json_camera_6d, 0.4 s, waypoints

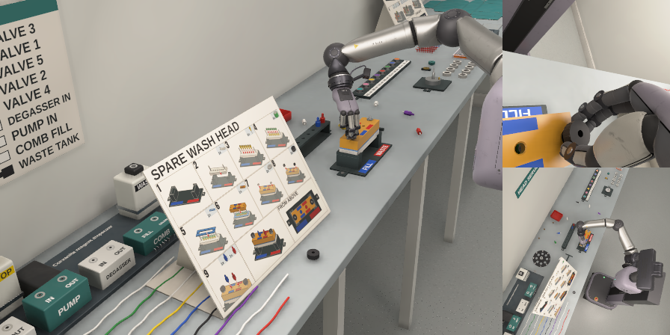R 257 -91 1490, 5 88 46, 13 45 -88, 18, tips 13 25 104, 20 55 105, 6 55 105, -8 37 47. Base. Camera 711, -5 -89 -45
{"arm": {"position": [0.257, -0.091, 1.490], "rotation": [0.990, -0.105, 0.096, 0.134, 0.455, -0.881], "gripper": 0.018, "thumb": [0.013, 0.025, 0.104], "index": [0.020, 0.055, 0.105], "middle": [0.006, 0.055, 0.105], "ring": [-0.008, 0.037, 0.047]}, "base": [0.000, 0.000, 0.000]}

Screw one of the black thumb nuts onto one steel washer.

{"arm": {"position": [0.259, -0.091, 1.490], "rotation": [0.674, 0.309, -0.671, -0.737, 0.341, -0.583], "gripper": 0.004, "thumb": [0.016, 0.040, 0.099], "index": [0.019, 0.047, 0.103], "middle": [0.005, 0.049, 0.103], "ring": [-0.008, 0.035, 0.047]}, "base": [0.000, 0.001, 0.000]}
